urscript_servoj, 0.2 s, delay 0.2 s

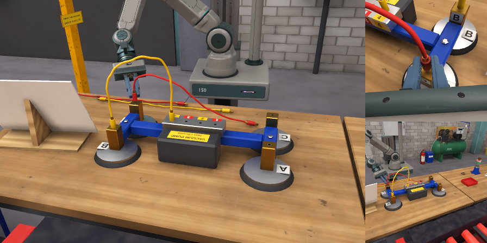R joints 94 45 63 115 28 23 -97, 529 -250 131, 72 35 -60, 44 -90 0, 15. Torso joints 509. Base. Camera 1528 135 606, -85 -19 -49, -19 98 -4
servoj([1.6325, 0.7881, 1.0935, 2.0107, 0.4947, 0.4016, -1.6981])
rq_move(221)
set_torso([0.509])
set_base([0.000, 0.000, 0.0000])

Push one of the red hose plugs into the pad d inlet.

servoj([1.6270, 0.7884, 1.0871, 2.0100, 0.4923, 0.4004, -1.6959])
rq_move(254)
set_base([0.000, 0.000, -0.0001])
